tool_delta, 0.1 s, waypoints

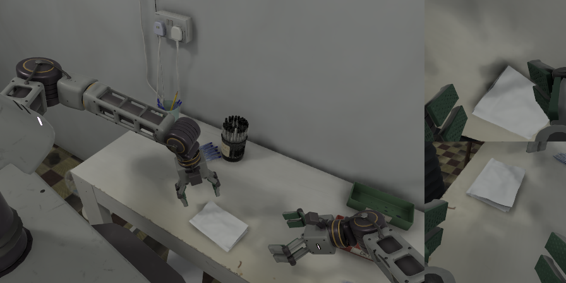R 209 702 468, -72 61 34, 47 6 88, 112. L -11 695 605, 20 98 4, 95 -20 25, 87. Camera 770, 2 63 78, 100 -4 0

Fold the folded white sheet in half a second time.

R500501500 L507496501493494515505
